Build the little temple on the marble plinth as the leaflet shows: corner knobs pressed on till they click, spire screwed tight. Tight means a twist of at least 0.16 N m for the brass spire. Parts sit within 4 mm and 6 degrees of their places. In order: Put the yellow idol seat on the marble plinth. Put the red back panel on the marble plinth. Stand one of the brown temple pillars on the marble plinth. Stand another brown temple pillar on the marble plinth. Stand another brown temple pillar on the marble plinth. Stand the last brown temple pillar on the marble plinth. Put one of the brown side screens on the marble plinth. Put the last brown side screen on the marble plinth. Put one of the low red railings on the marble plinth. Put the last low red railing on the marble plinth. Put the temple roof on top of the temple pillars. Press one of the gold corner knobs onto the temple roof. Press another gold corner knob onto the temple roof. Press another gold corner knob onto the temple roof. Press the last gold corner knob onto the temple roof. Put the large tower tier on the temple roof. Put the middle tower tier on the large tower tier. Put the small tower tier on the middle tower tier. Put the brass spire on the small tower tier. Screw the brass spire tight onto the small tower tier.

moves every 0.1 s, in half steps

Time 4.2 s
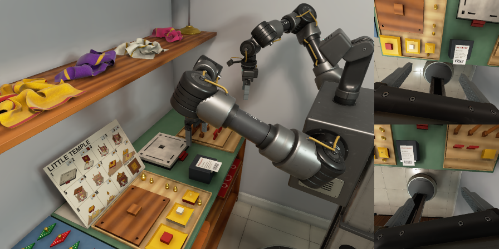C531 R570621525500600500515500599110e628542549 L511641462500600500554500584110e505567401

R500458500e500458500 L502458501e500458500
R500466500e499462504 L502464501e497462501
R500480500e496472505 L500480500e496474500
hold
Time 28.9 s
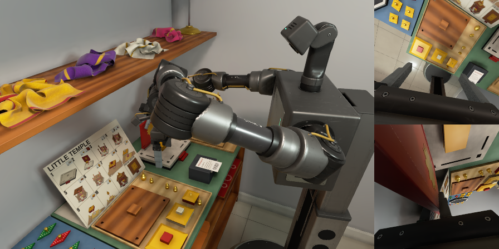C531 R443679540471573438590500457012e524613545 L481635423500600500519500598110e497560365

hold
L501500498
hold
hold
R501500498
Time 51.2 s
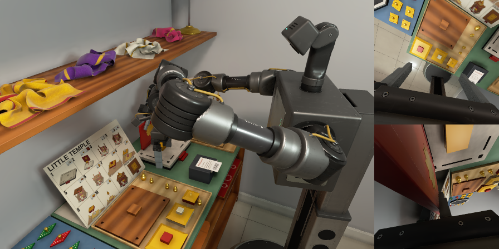C531 R442680540471574439590500457012e523616543 L481635423500600500519500598110e497560365

hold
hold
R504508501
hold
hold
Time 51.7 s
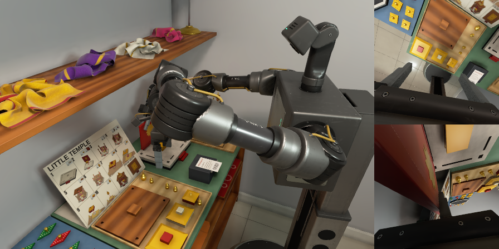C531 R442680539471574440590500457012e523615544 L481635423500600500519500598110e497560365

hold
hold
R500508504
hold
hold
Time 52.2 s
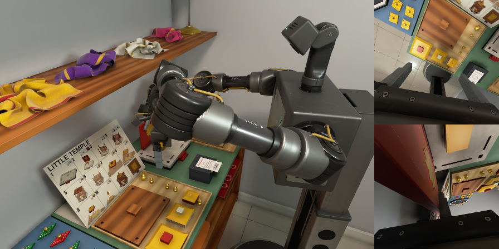C531 R442680540471574439590500457012e523616543 L481635423500600500519500598110e497560365

hold
R502508501
R503508499
hold
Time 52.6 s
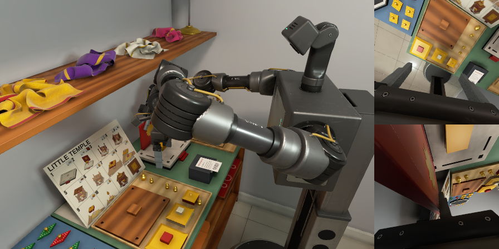C531 R442680539471574440590500457012e523615544 L481635423500600500520500598110e497560365

hold
hold
R499506502
R497506501
hold
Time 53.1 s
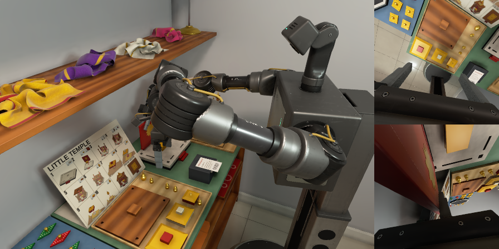C531 R441680540471574440590500457012e523616543 L481635423500600500520500598110e497560365

hold
hold
R504506501
R508506503
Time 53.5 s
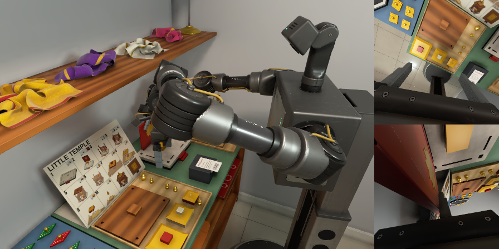C531 R442680539471574439590500457012e523615543 L481635423500600500520500598110e497560365

R507506505
hold
hold
R503498503
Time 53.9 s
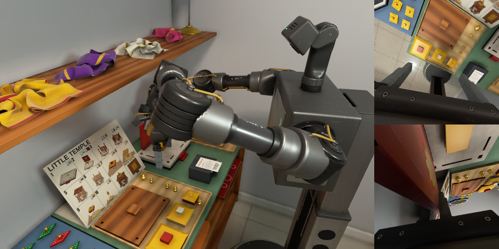C531 R442680540471574439590500457012e524615544 L481635423500600500519500598110e497560365

R503488503
hold
R500490500
hold
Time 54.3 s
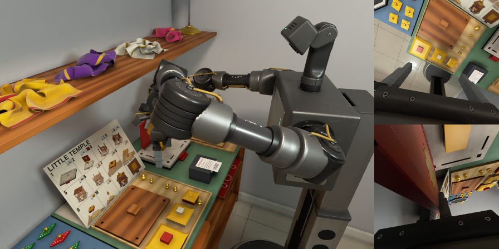C531 R442679540471573438590500457012e524613546 L481635423500600500520500598110e497560365

hold
hold
R503502499
R506504496
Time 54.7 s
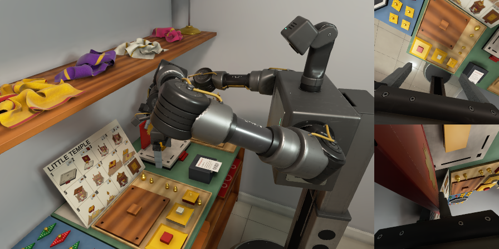C531 R442679540471573438590500457012e524613546 L481635423500600500520500598110e497560365

R506502496
R503500497
hold
hold
hold
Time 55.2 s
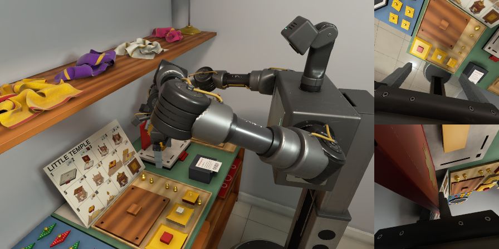C531 R443679539471573438590500457012e525612548 L481635423500600500519500598110e497560365

R502504501
R502508501
hold
R500504500500498500500
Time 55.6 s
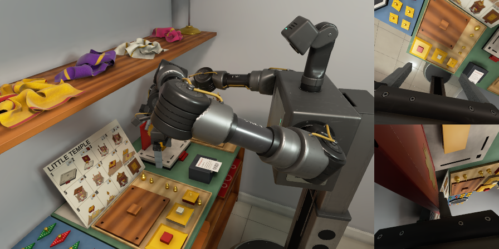C531 R443680539471573439590500457012e525612547 L481635423500600500519500598110e497560365

hold
hold
hold
R502504501
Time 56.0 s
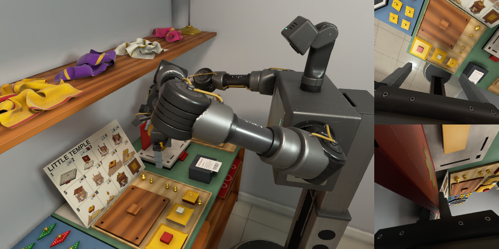C531 R443680539472574439590499457012e524613546 L481635423500600500519500598110e497560365

R502506501
R499506502
hold
hold
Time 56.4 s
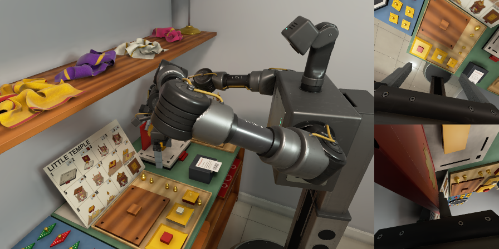C531 R443680539472574439590499457012e524613546 L481635423500600500519500598110e497560365

R501506503
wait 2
R499506502
R497506501
hold
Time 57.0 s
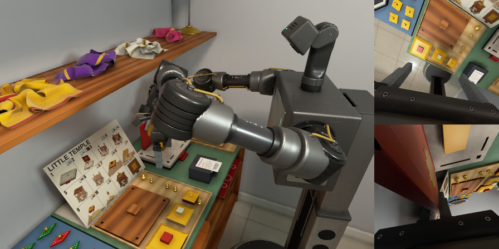C531 R443681539472574439590499457012e524613545 L481635423500600500519500598110e497560365

hold
hold
R503504503
R506504502
R506504502
